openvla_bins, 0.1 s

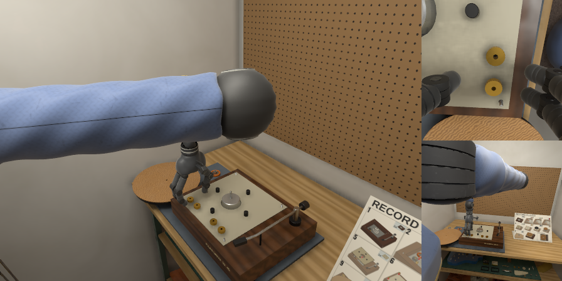R -63 195 1045, 4 88 47, -82 30 -49, 73, tips 0 -48 176, 15 47 178, -15 47 178. Base. Camera 796, -5 -88 -47

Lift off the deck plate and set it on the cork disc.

132 131 123 128 128 128 122 128 128 128 128 128 128 128 128 128 128 128 128
